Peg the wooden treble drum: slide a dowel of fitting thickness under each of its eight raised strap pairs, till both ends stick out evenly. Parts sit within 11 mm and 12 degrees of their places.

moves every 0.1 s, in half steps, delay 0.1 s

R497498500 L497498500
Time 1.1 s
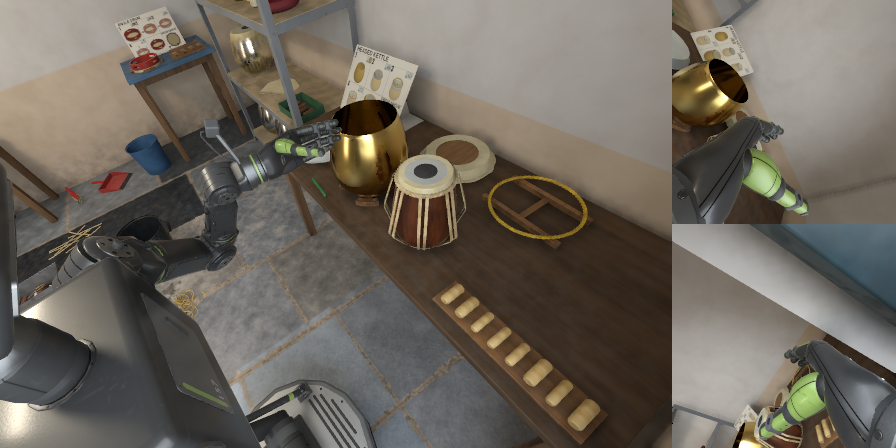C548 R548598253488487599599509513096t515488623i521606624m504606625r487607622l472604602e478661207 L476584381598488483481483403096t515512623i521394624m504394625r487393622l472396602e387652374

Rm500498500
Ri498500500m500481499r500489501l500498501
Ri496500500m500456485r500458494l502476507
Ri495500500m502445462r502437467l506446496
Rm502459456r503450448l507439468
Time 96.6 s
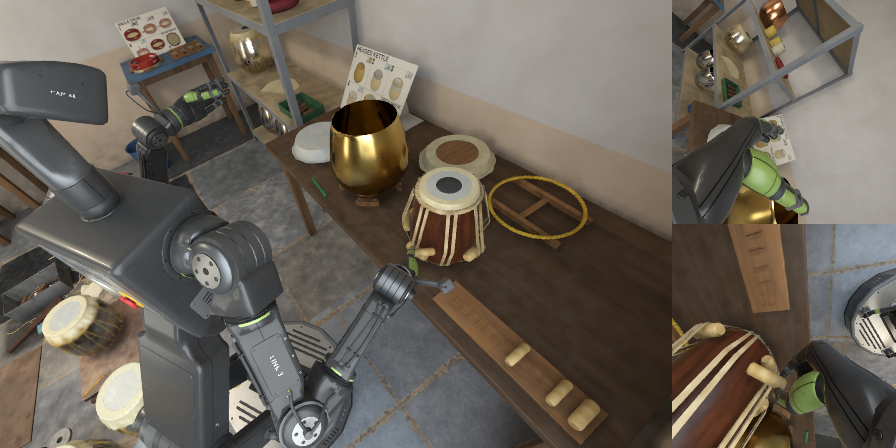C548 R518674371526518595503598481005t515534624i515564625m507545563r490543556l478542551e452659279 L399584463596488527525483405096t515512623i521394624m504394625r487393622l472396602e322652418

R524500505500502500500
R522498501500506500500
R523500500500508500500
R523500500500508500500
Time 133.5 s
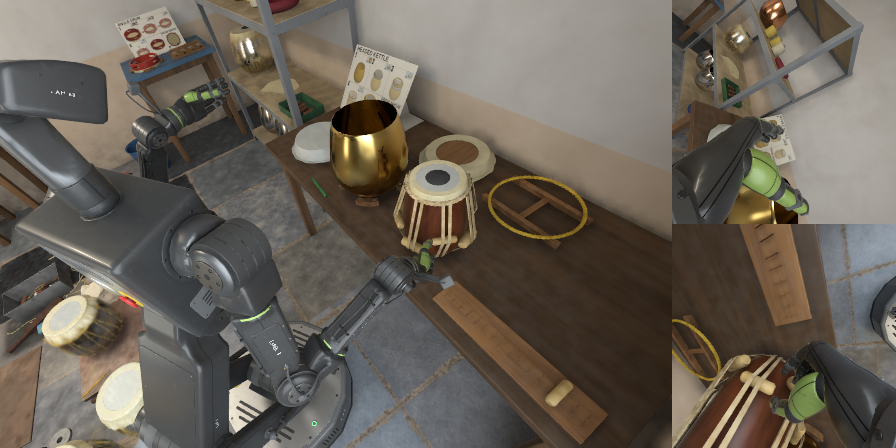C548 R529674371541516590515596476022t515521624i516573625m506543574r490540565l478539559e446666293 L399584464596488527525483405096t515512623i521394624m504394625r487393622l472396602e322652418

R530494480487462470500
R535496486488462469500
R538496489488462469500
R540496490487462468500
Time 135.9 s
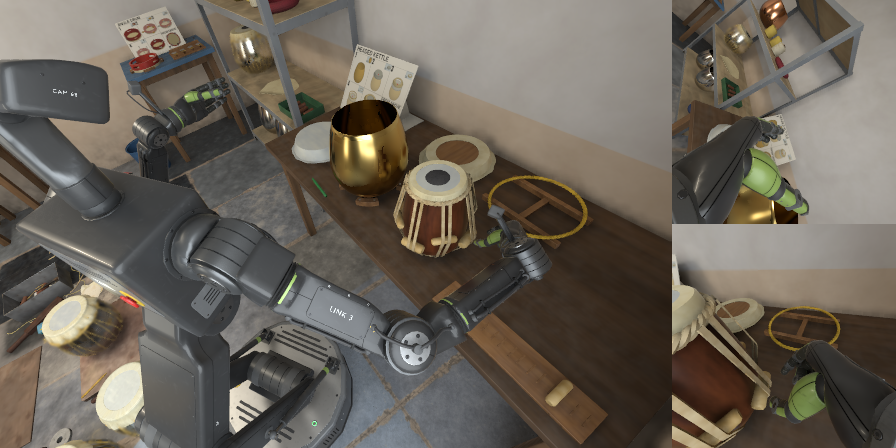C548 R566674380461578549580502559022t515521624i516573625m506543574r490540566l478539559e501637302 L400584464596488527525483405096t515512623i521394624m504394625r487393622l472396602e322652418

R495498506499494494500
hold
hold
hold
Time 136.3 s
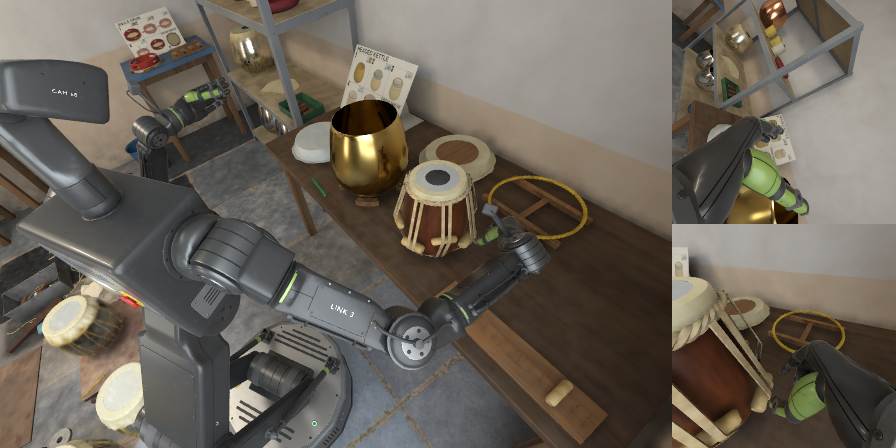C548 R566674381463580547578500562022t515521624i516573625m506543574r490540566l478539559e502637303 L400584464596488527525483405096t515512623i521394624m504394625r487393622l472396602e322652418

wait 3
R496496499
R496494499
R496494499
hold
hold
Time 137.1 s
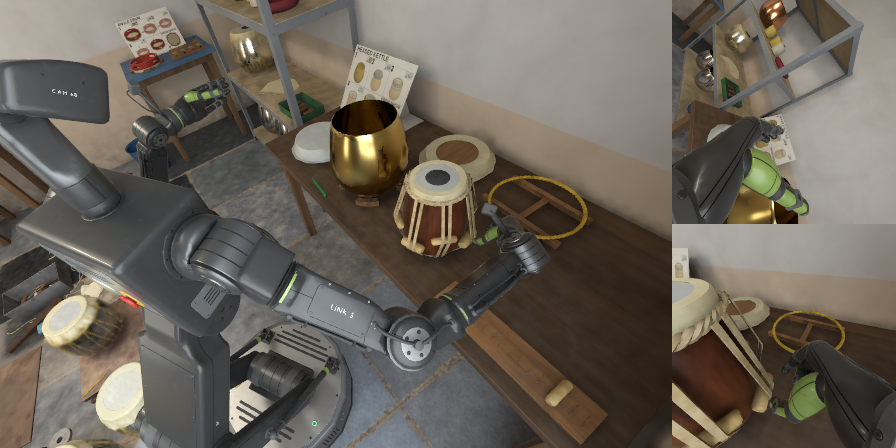C548 R566674381463580547578500562022t515521624i516573625m506543574r490540566l478539559e501637302 L400584464596488527525483405096t515512623i521394624m504394625r487393622l472396602e322652418

hold
R487500508
R478504516
R473508520500502500500
R472508521
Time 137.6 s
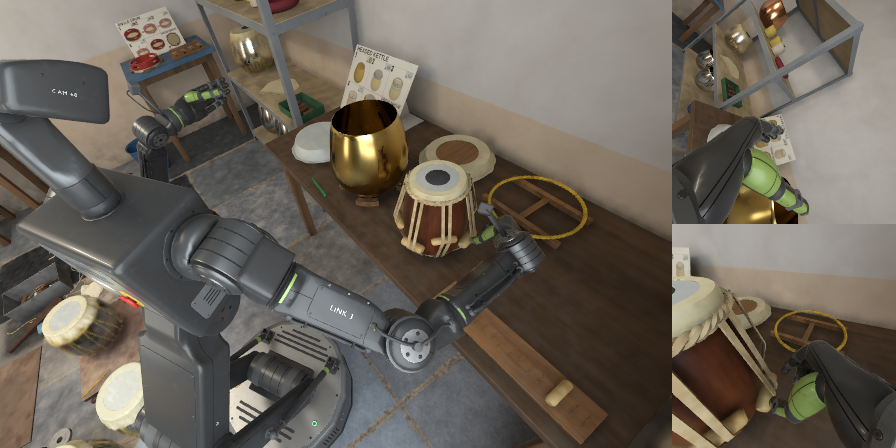C548 R563675383463580547578500562022t515521624i516573625m506543574r490540566l478539559e500638302 L400584464596488527525483405096t515512623i521394624m504394625r487393622l472396602e322652418

R475506516
R480502513
hold
hold
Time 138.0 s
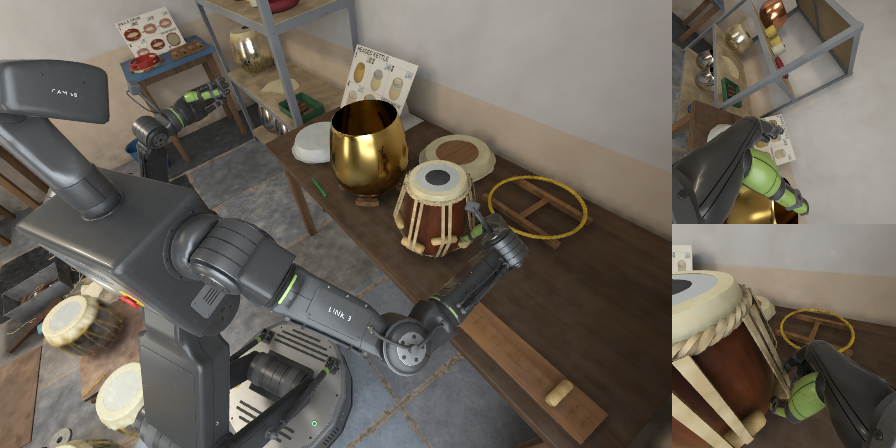C548 R559676387463580547579500561022t515521624i516573625m506543574r490540566l478539559e499640301 L400584464596488527525483405096t515512623i521394624m504394625r487393622l472396602e322652418

R497498500
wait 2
R498496499
Rt500505500i499496500
hold
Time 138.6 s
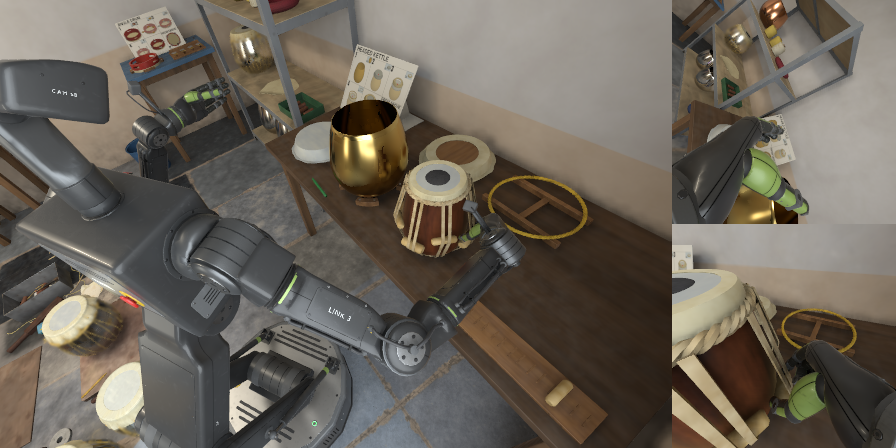C548 R559676387463580547579500562022t515521624i516573625m506543574r490540566l478539559e499640301 L400584464596488527525483405096t515512623i521394624m504394625r487393622l472396602e322652418

Ri500495500
Rt500504500i500495500
Rt500504500i500495500
Ri500497500
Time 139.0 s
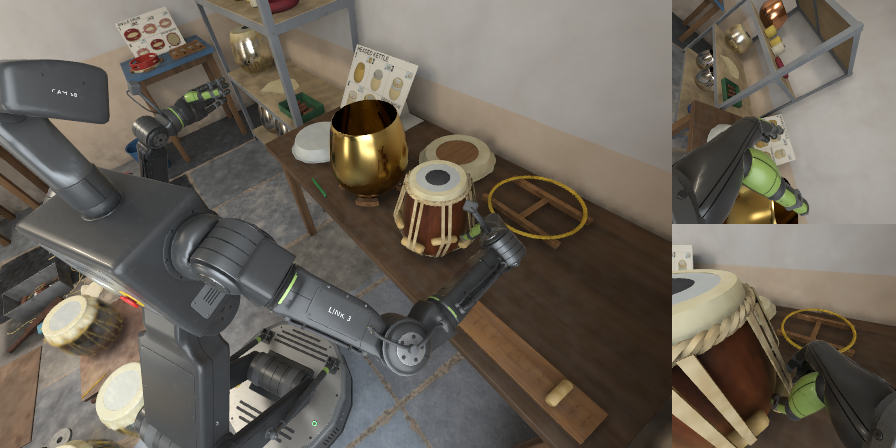C548 R559676387463580547579500562013t515527624i515568626m506543574r490540566l478539559e499640301 L400584464596488527525483405096t515512623i521394624m504394625r487393622l472396602e322652418

Rt500504500i500500499
Rt500504500
hold
Rt500504500i500501500
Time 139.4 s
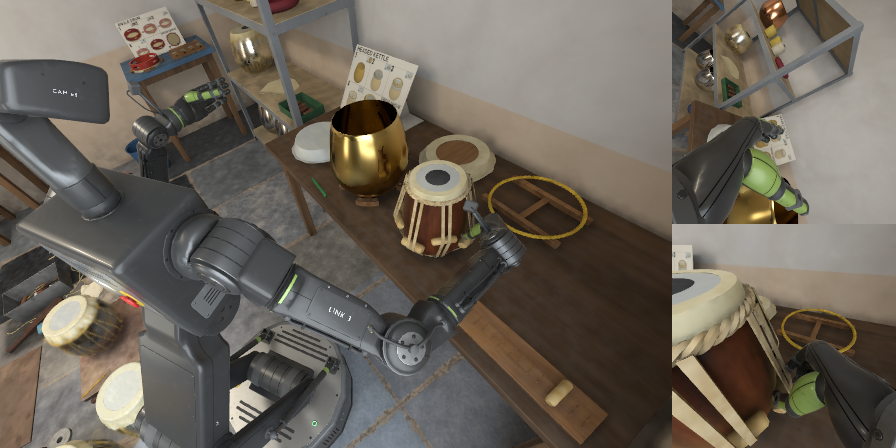C548 R559676387463580547579500562008t515532624i515567625m506543574r490540566l478539559e499640301 L400584464596488527525483405096t515512623i521394624m504394625r487393622l472396602e322652418

Rt500504500i500502500
Rt500504500
Rt500504500
Rt500504500i500502500
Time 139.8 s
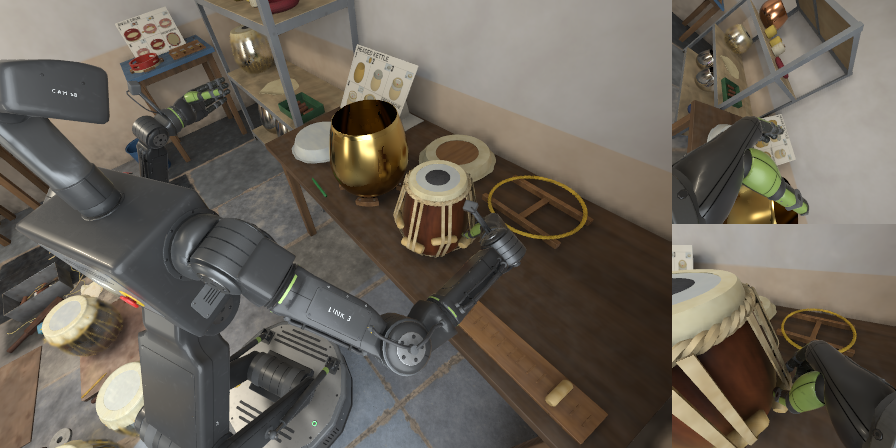C548 R559676387463580547579500562005t515536624i515569625m506543574r490540566l478539559e499640301 L400584464596488527525483405096t515512623i521394624m504394625r487393622l472396602e322652418

Rt500504500
Rt500504500
Rt499504500i499502500
Rt500504499i500496500m500500499
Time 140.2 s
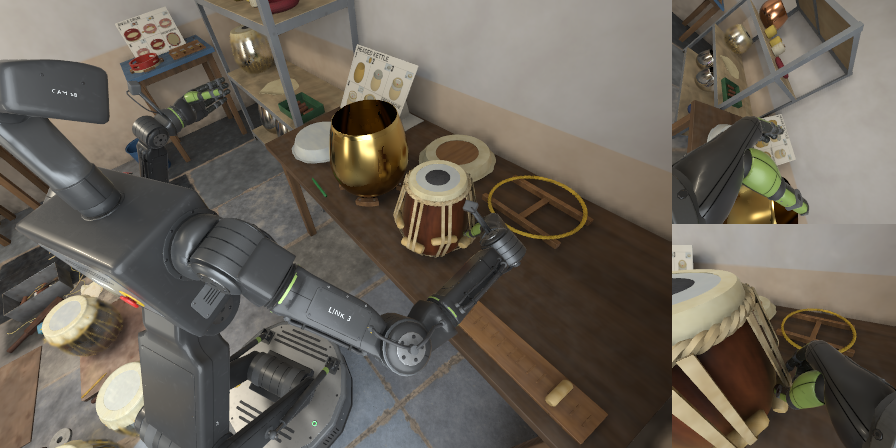C548 R559676387463580547579500562001t515541625i516571625m506543574r490540566l478539559e499640301 L400584464596488527525483405096t515512623i521394624m504394625r487393622l472396602e322652418

Rt502515494i502484497m500500497r500501498l501500498
Rt503526486i504472491r500500497
Rt504532481i505468486m500500497r500500497l501500497
Rt503528483i504474488m500500497r500500497
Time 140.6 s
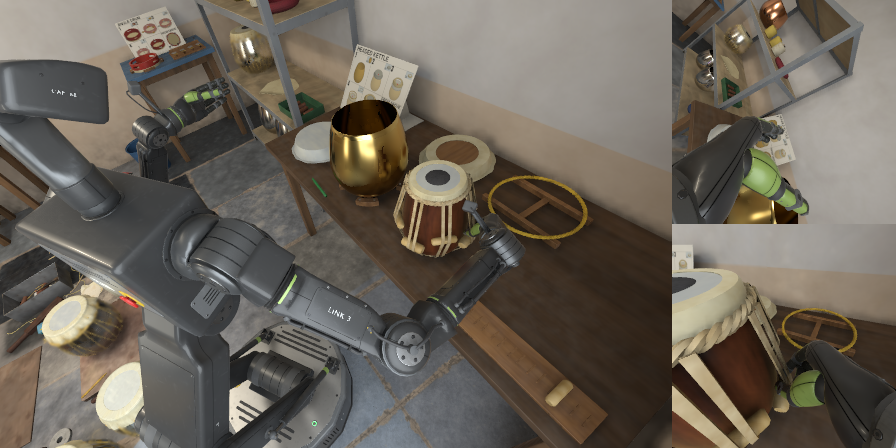C548 R558677387462580547579501562000t517548621i517561623m506543572r490540564l479539558e498640301 L400584464596488527525483405096t515512623i521394624m504394625r487393622l472396602e322652418

Rt503526485i503475489m500500497r500500497l501500498
Rm500500497r500500497l501501498
R509490492m500500497r500500497l500500498
R515482486i502476489m500500497l500500498
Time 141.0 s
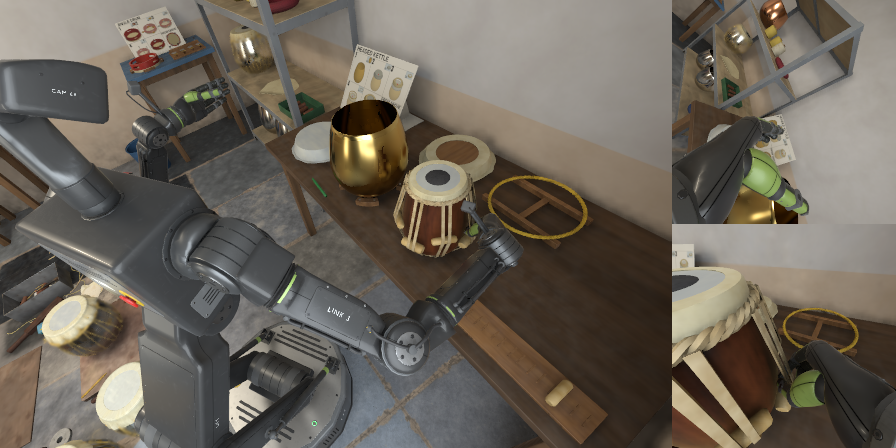C548 R558677387462580547579501562000t516549621i519560623m506543568r490540560l479540555e498640301 L400584464596488527525483405096t515512623i521394624m504394625r487393622l472396602e322652418

R522480481m500500497r500501497l500500498
R528480476
R526484479m500501498l500501498
R514488488e506490495
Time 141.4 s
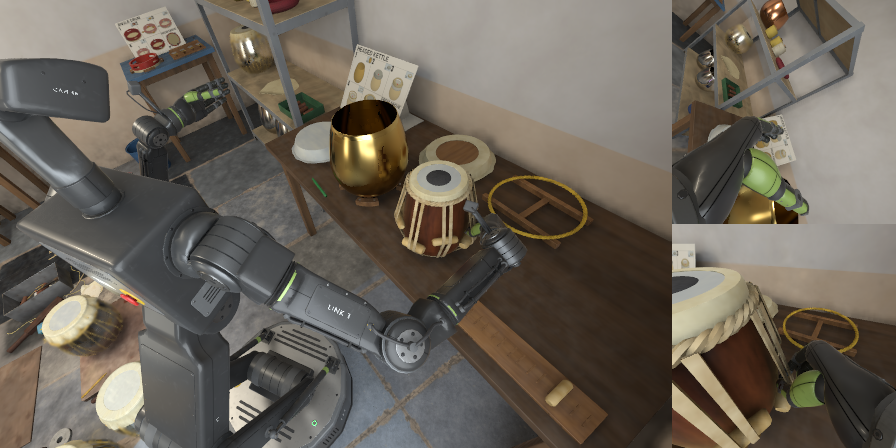C548 R559677386462580546578501563000t516548621i516560622m506543564r490541557l479540552e499640302 L399585464596488527525483405096t515512623i521394624m504394625r487393622l472396602e322652418

R500490490501508498500m500501499r499501499l500501499
R488490479500516500500
R475492466500524500500
R462492457502530501500t505524486i505474488r500502499l500501500
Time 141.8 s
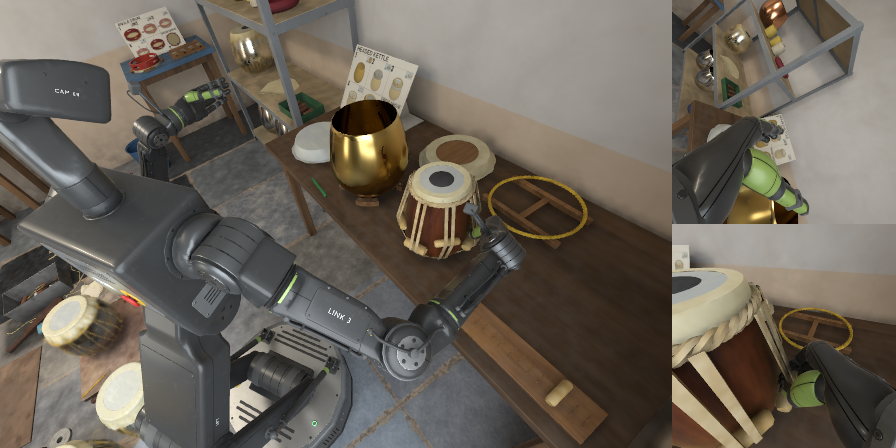C548 R558677384465580549582500557000t515551620i516561623m506545563r490542556l478541551e496640294 L400584464596489527525483405096t515512623i521394624m504394625r487393622l472396602e322652418

R446492455503536502500
R431492458506542502500t505521487i505472487
R418494466506546502500t504521488i505473488e403552452
R414492475507546500500
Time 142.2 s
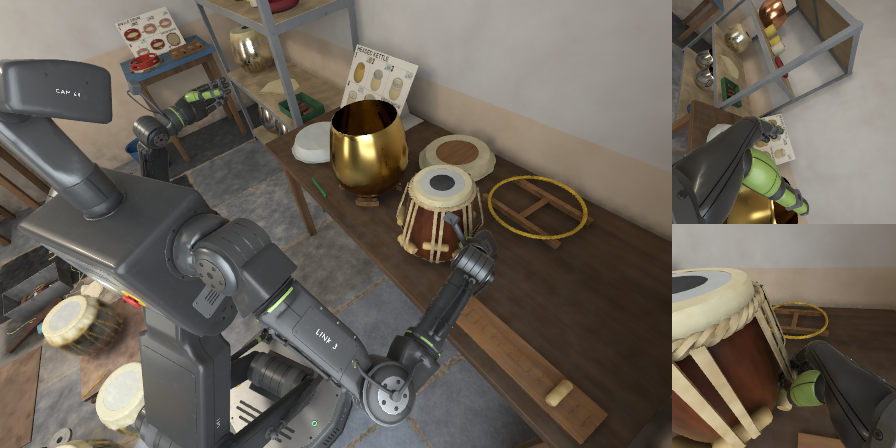C548 R548677376480578559595500532000t516552620i516562623m506545563r490543556l478542551e481646280 L400584463596488527525483405096t515512623i521394624m504394625r487393622l472396602e322652418

R410492487507548500500
R408492496507548500500
R408492509510546500500
R408492519511546498500e377556561
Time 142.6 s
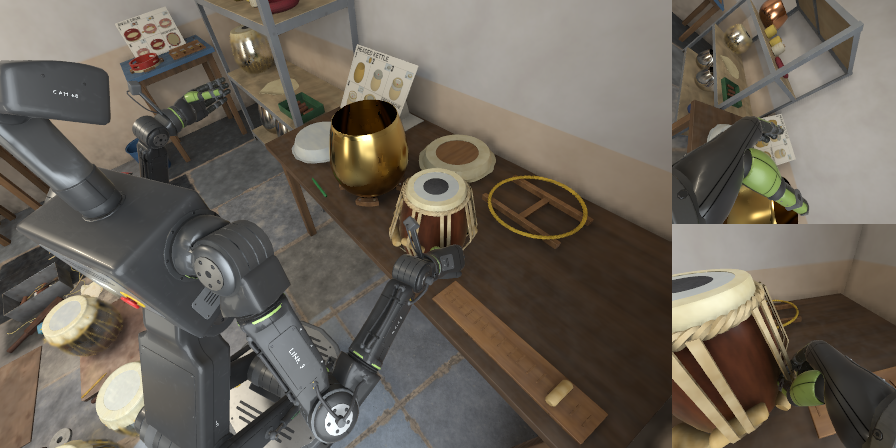C548 R531677372502576564600500497000t516551620i516562622m506545563r490543556l478542551e453662286 L400584463596489527525483405096t515512623i521394624m504394625r487393622l472396602e322652418

R414490528510544497500e401538556
R419490534510542497500e423524552
R430490540510538497500e439518552
R440490540510532497500e454514551
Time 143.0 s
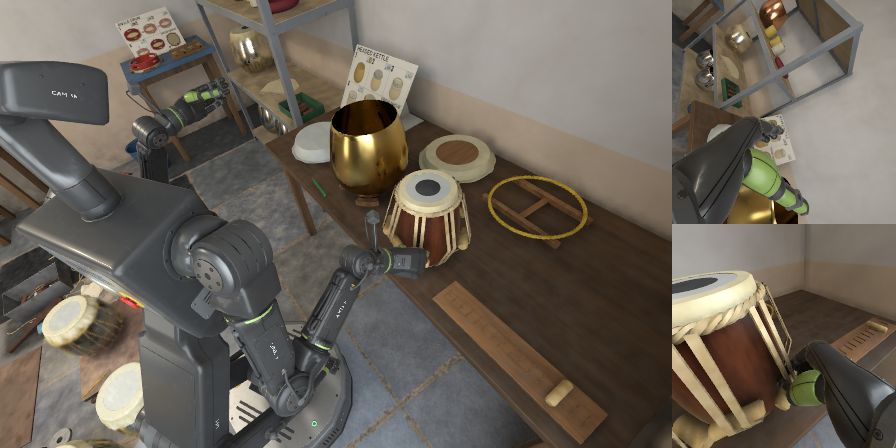C548 R515677376525574563593500463000t517551621i516561622m506545563r490543556l478542551e435668298 L400584463596488527525483405096t515512623i521394624m504394625r487393622l472396602e322652418

R451488538508526496500e471510546
R462488534506522495500t501523486e488508536
R479488532506516495500e509506524
R500492527e536504512
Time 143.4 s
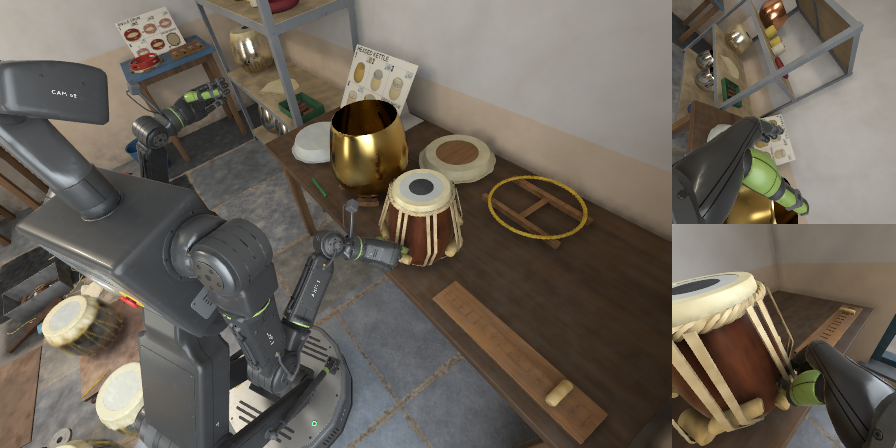C548 R507677382539572558583500444000t518550621i516561622m506545563r490543556l478542551e432670306 L400584464596488527525483405096t515512623i521394624m504394625r487393622l472396602e322652418

R519492532e556502505
R533492540t502526484i505475489e569502512
R541494548e573502520
R544494548e573500522
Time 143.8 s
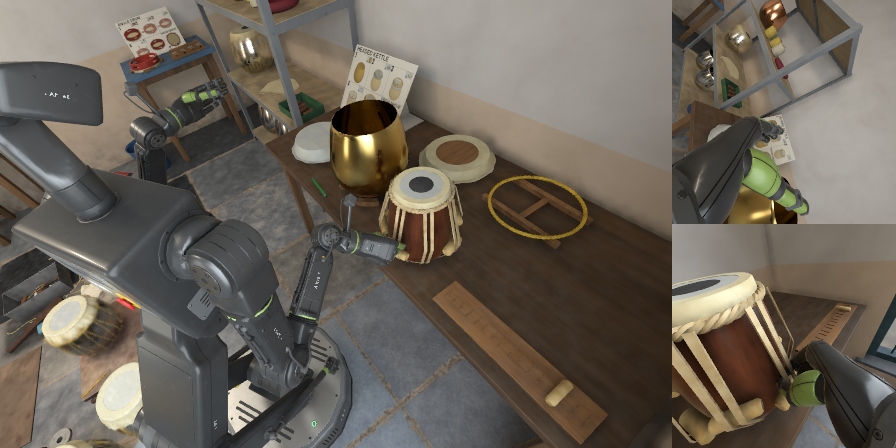C548 R509677386540572557582500443000t518549621i516560621m506544563r490543556l478542551e444671308 L399584463596488527525483405096t515512623i521394624m504394625r487393622l472396602e322652418

R539494542e564496521
R534494535e551494518
Re533494510
R508492506
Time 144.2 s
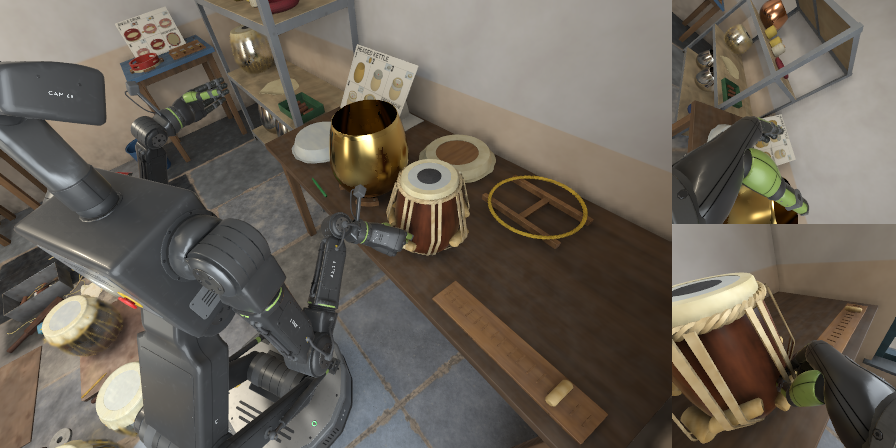C548 R515677393540571558582500443000t518549621i516558621m506544563r490543556l478542551e453670311 L399584463596488527525483405096t515512623i521394624m504394625r487393622l472396602e322652418

R500492497
hold
hold
hold
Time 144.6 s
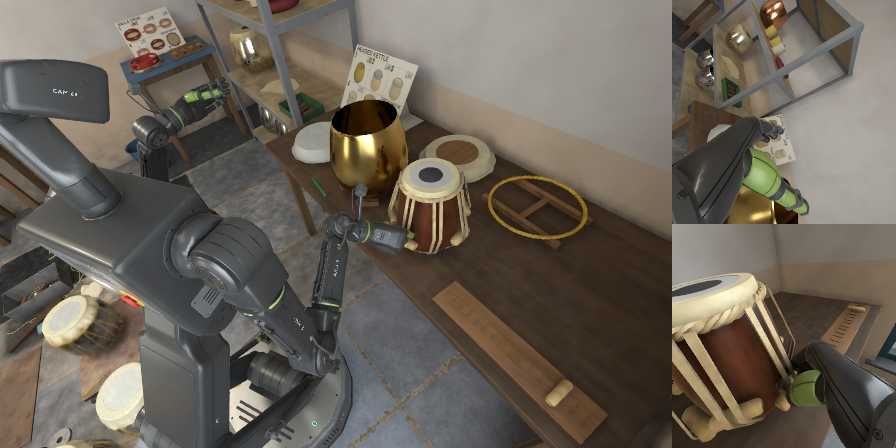C548 R515677393539571558583500444000t518549621i516559621m506544563r490543556l478542551e453670310 L400584464596488527525483405096t515512623i521394624m504394625r487393622l472396602e322652418

hold
hold
R501492496t501514493i502488496
R501492496502502497500t500501500i500499500
R500490493t500498500i500502500
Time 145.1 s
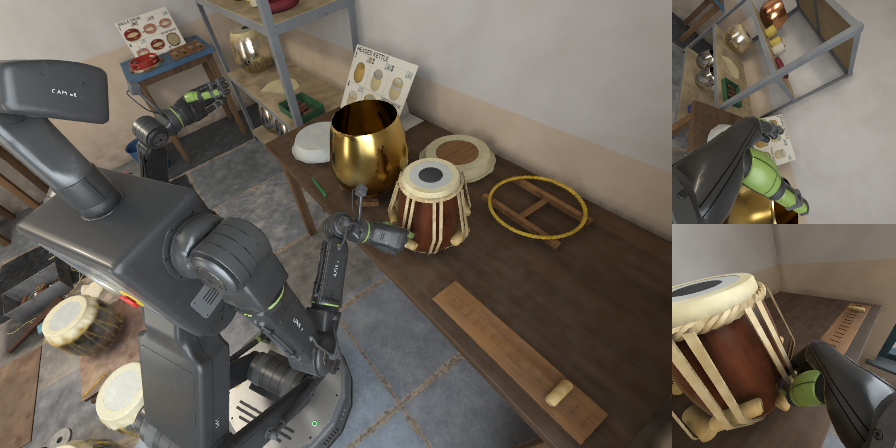C548 R515677393539571559583500444000t518548622i516558621m506544563r490543556l478542551e453670310 L400584464596488527525483405096t515512623i521394624m504394625r487393622l472396602e322652418

R500490490501502498500t500497500i500504501
R500492487t499485500i499512502m500500502r500499502l500499501
R500496487500504500500t498478501i499517504m500499505r500496504l500500503
R498498489t497476500i499512503m500500506r500499505l500499504
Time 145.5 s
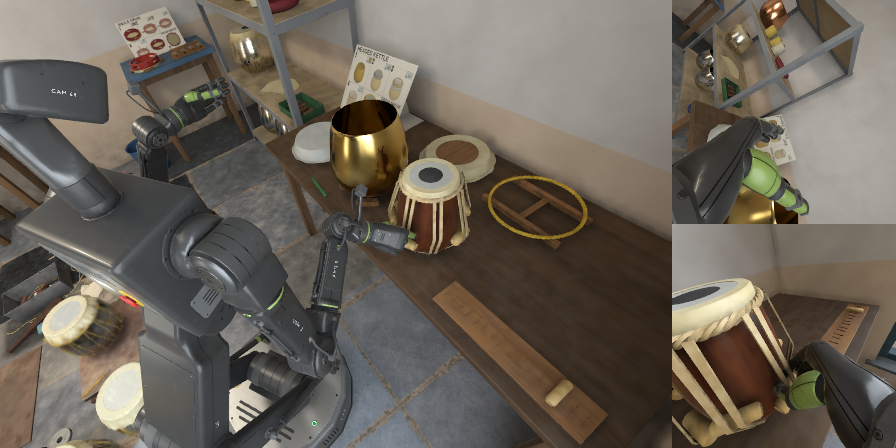C548 R515676391541570559582500443004t518537623i516567623m506544564r490543557l478541552e453670309 L399584464596488527525483405096t515512623i521394624m504394625r487393622l472396602e322652418

R498498493500502500500t498488501i500503502m500500506r500499503l501497504
R493498492t499498501i500495501m500500506r500501504l501498505
R488496486
R483492472i500497500r500501503
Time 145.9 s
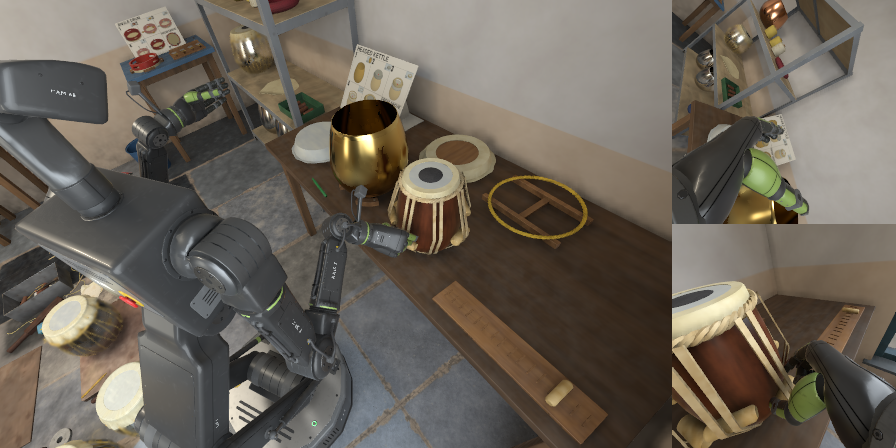C548 R515675389542570558581500441022t515521624i515573626m506544572r490541562l479539557e451670307 L400584464596488527525483405096t515512623i521394624m504394625r487393622l472396602e322652418

R484490458499502502500m500500501r500500502l500500502e492494467
R498490439498506503500m500500501e498490453
R516492422495506504500r500499501e500484443
R537496408494508505500r500499501e505478434
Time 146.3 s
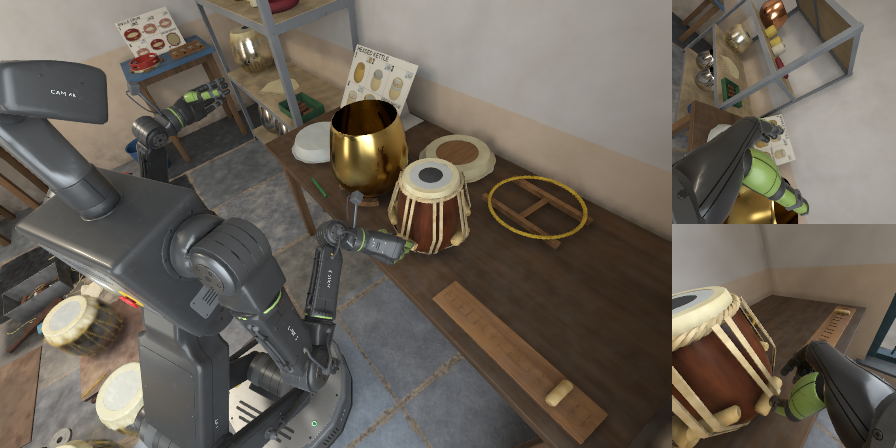C548 R513674379542571556580500439020t515522624i515571626m506544574r490541565l478539560e450668298 L399584464596488527525483405096t515512623i521394624m504394625r487393622l472396602e322652418

R552498401494508508500e510472433
R561500398494510508500e512468434
R566500399492510507500e514466441
R567500398492512507500e514468448
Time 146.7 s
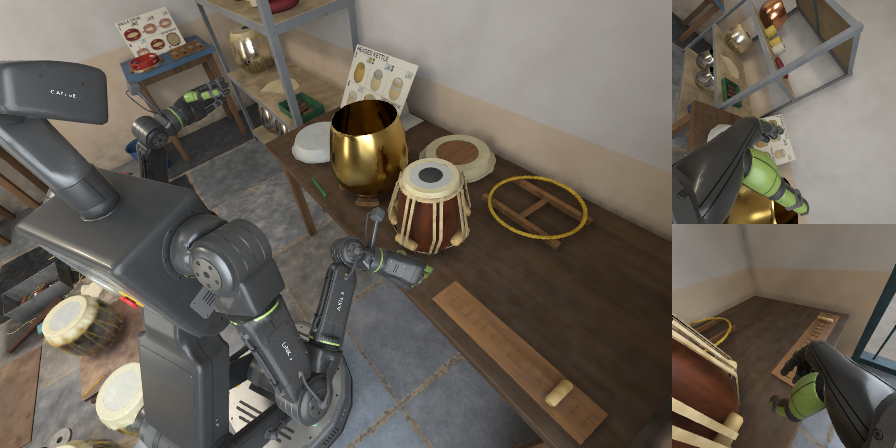C548 R524674358542576550576502435020t515522625i515571626m506544574r490540566l478539560e453661283 L400584463596488527525483405096t515512623i521394624m504394625r487393622l472396602e322652418

R566500399491514508500e514468455
R563500400490514510500e516470462
R563500400488514509500e518470466
R561500398488514509500e517474470
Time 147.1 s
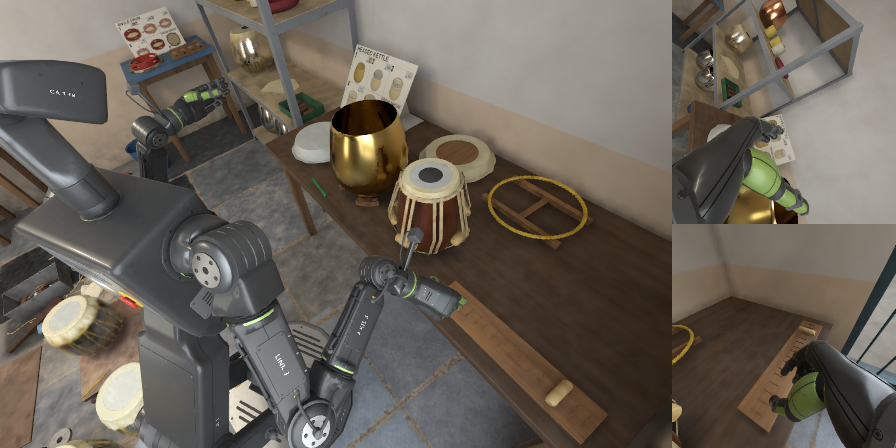C548 R538674336540581542569502428020t515522625i515571626m506544574r490540566l478539560e456654274 L400584463596488527525483405096t515512623i521394624m504394625r487393622l472396602e322652418

R561498398490514510500e519472474
R561500398491514508500e521472476
R563498400491512506500e523472480
R563500400492510507500e525474484
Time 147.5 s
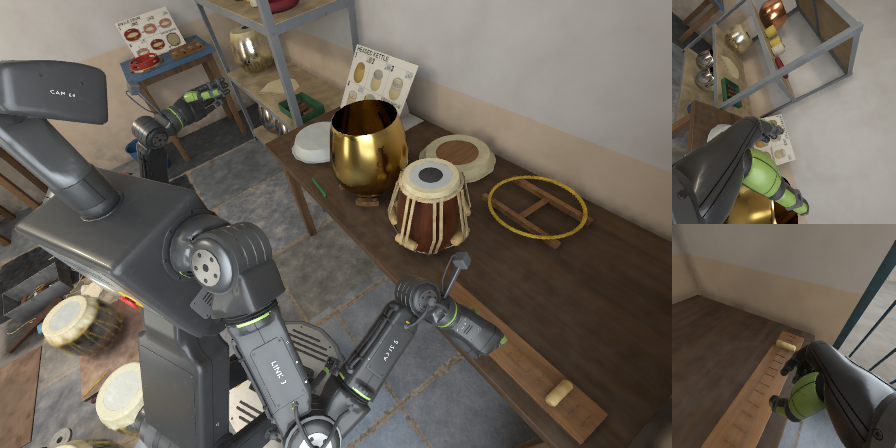C548 R552675313538587532562502421020t515522625i515571626m506544574r490540566l478539560e460648269 L400584463596488527525483405096t515512623i521394624m504394625r487393622l472396602e322652418

R561500406492510507500e527474488
R556506415492510507500e529478492
R552512427494508505500e528484496
R542522444495506504500e523490502
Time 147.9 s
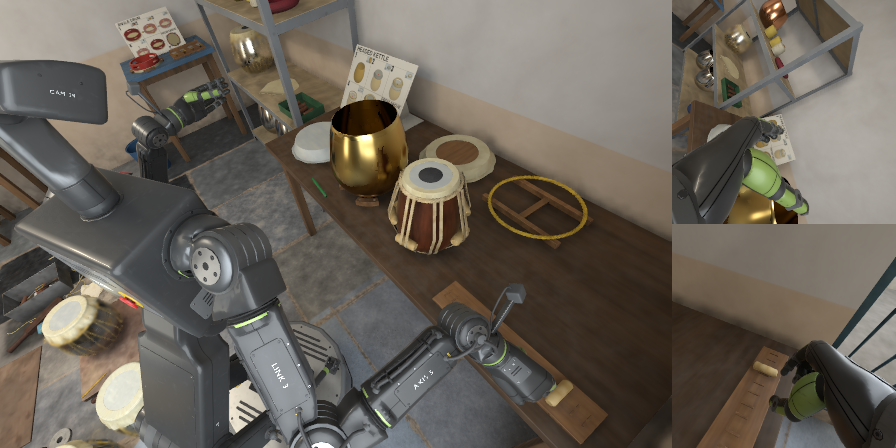C548 R565676294535590525556501417020t515522625i515571626m506544574r490540566l478539560e466643267 L400584463596488527525483405096t515512623i521394624m504394625r487393622l472396602e322652418

R530530463496506502500e518496506
R519530482
R509526494497502500500
R503514500
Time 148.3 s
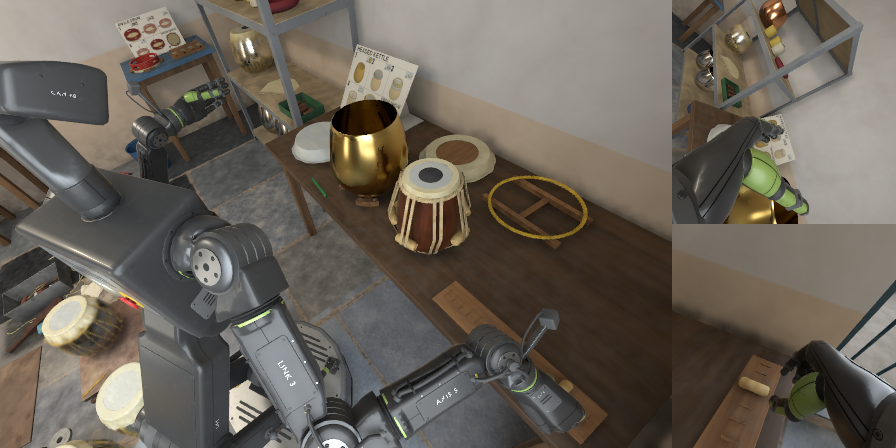C548 R571683287534591523554501416020t515522625i515571626m506544574r490540566l478539560e469643268 L400584463596488527525483405096t515512623i521394624m504394625r487393622l472396602e322652418

hold
R499498502
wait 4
R500498503
hold
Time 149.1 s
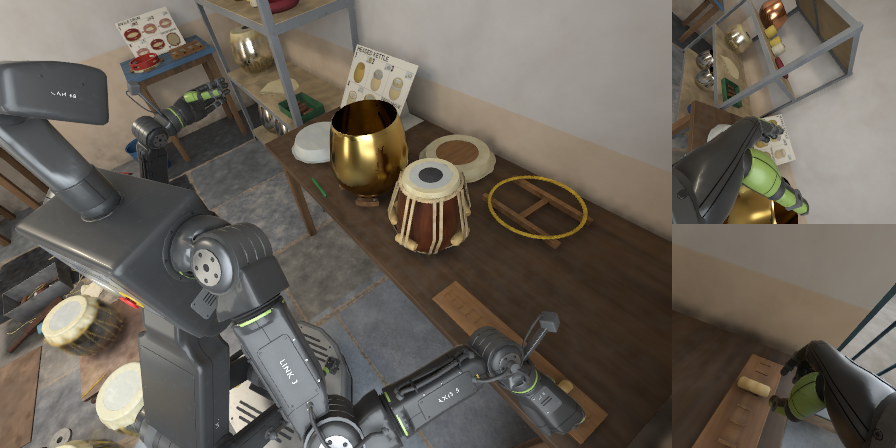C548 R572684286534591522554500416020t515522625i515571626m506544574r490540566l478539560e469644269 L400584463596488527525483405096t515512623i521394624m504394625r487393622l472396602e322652418

hold
hold
R504510505t500503499i500496499
R511526508t500511498i501489498m500500498r500500499l501500498
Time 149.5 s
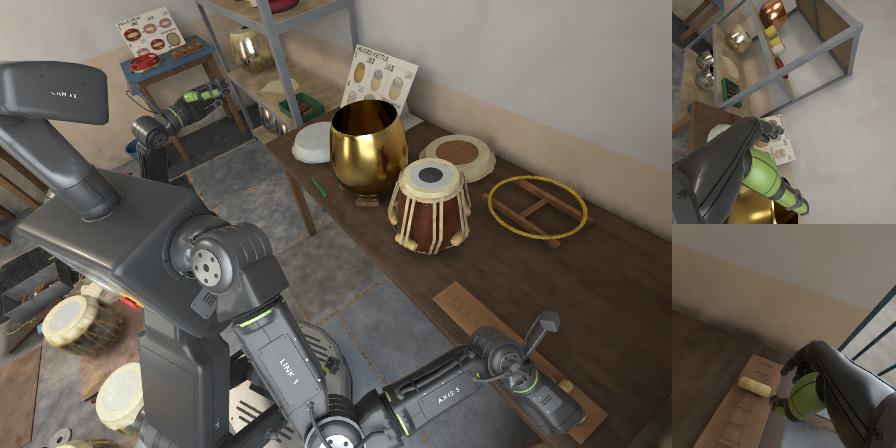C548 R572685287534591522554500416019t515523624i515570625m506544574r490540566l478539560e470644269 L400584463596488527525483405096t515512623i521394624m504394625r487393622l472396602e322652418

R514538511500498500500t500504499i500496499m499500500r500499500l501500499
R513544510t501511498i501490498m500500498r500500498l500500498
R510542507t500500501i499500500m500500501r500500501l500500501
R507534508t500506499i500494499m500500498r500501498l500501499
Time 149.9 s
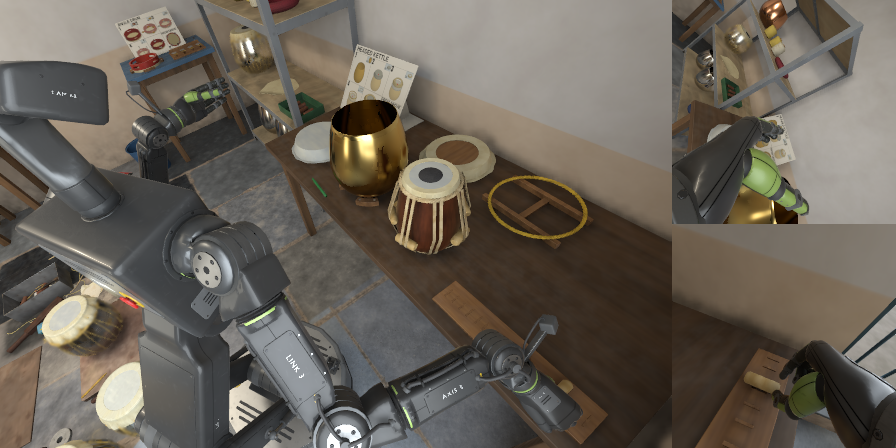C548 R576694289534591522554500416004t516533623i516561624m506543573r490540565l479539558e472646274 L400584463596488527525483405096t515512623i521394624m504394625r487393622l472396602e322652418

R505526506t499493502i499507502m500500502r500500501l500500501e507504510
R505518504r500500501e506500505
R500512503i499508501
hold
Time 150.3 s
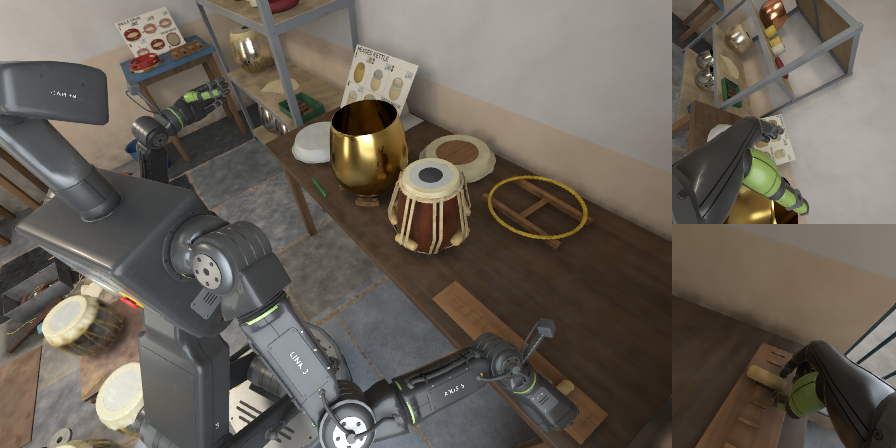C548 R577699290534591522554500416014t515527625i515567625m506543574r490540566l478539559e473647275 L400584463596488527525483405096t515512623i521394624m504394625r487393622l472396602e322652418

Rt500499500i500501500
Ri500499500
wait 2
Rt500506500i500495500
hold
Rt500506500i500495500
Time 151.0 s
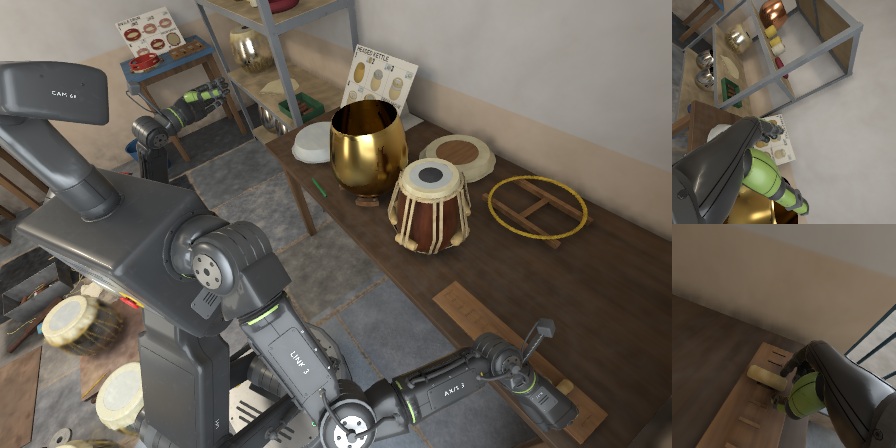C548 R577699290534591522554500416011t515528625i515566625m506543574r490540566l478539559e473647275 L400584463596488527525483405096t515512623i521394624m504394625r487393622l472396602e322652418

Rt500505500i499500500
Rt500505500i500501500
Rt500507498i501491498m500500499
Rt502514495i503482495m500500497r500500497l501500498
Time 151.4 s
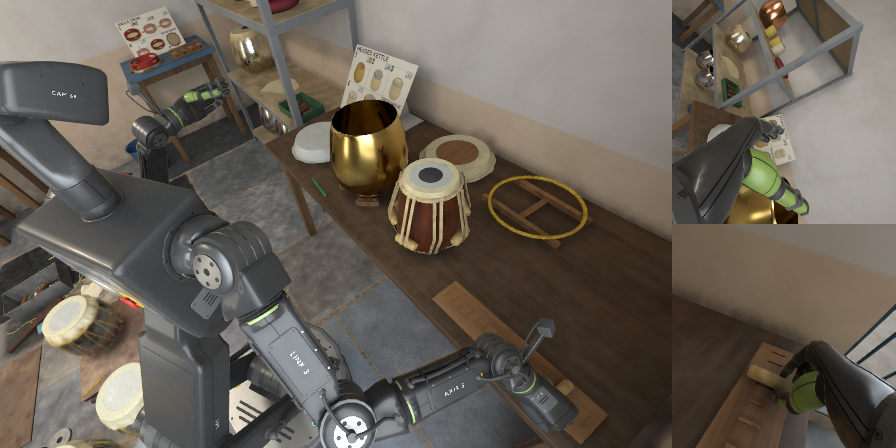C548 R577699290534591522554500416007t515533625i515566626m506543575r490540566l478539559e473647275 L400584463596488527525483405096t515512623i521394624m504394625r487393622l472396602e322652418

Rt502519492i504476491
R496488502m500500497r500500497l501501497
R492470507504502501500t502521492i503477492m500500497r500500497
R481458518512504504500i503479492m500500497r500500497l501500498
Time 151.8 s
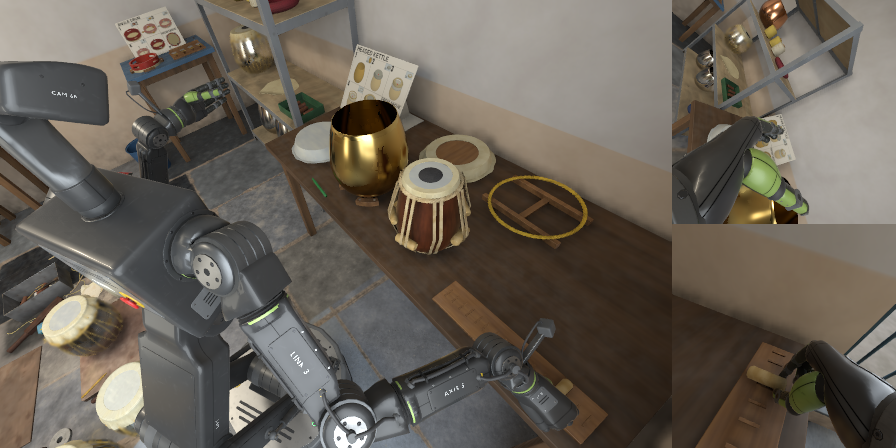C548 R576698290534591522554501416005t515533624i516563625m506544571r490540563l479540557e473647275 L400584463596488527525483405096t515512623i521394624m504394625r487393622l472396602e322652418

R465454536518504506500m500500497r500500497l500500498
R449462554522506507500
R436472569527508510500m500500497r500501497l500500498e470516503
R427484580530510513500e468522509
